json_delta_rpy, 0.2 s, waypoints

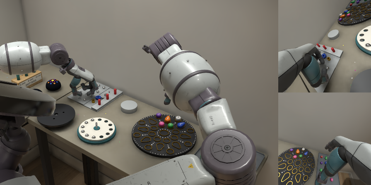R 791 27 279, 0 0 -100, 100 0 0, 119, tips 21 -14 152, 30 130 154, 6 130 155. L 660 561 36, -8 2 -100, -96 27 8, 8, tips 24 -38 133, 26 -79 135, 9 -55 92. Camera 20 -719 962, 51 67 -54, 80 -60 2

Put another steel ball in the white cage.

{"right": {"position": {"x": -0.2, "y": -0.1, "z": 0.1}}, "left": {"position": {"x": 0.1, "y": 0.8, "z": -7.3}, "rotation": {"roll": 0.2, "pitch": -0.4, "yaw": 0.3}, "thumb": {"thumb_x": 0.1, "thumb_y": -0.1, "thumb_z": 0.0}, "index": {"index_x": -0.3, "index_y": 0.7, "index_z": -0.1}, "middle": {"middle_x": 0.0, "middle_y": 0.0, "middle_z": 0.2}}}
